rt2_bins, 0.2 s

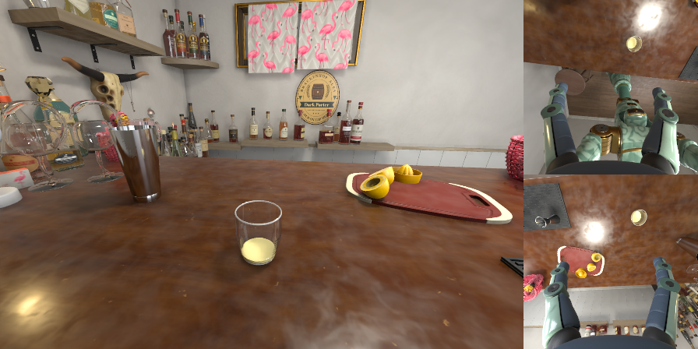R 389 -85 476, 0 0 -100, 0 100 0, 83, tips 0 -49 96, 0 49 97. L 363 172 472, 2 -1 -100, 7 -100 1, 83, tips 0 50 96, 0 -49 97. Camera 122 13 237, 93 12 -35, 13 -99 0

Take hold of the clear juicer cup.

0 129 128 128 128 128 128 0 128 128 128 128 128 128 148 105 106 117 120 164 0 128 128 128 128 128 128
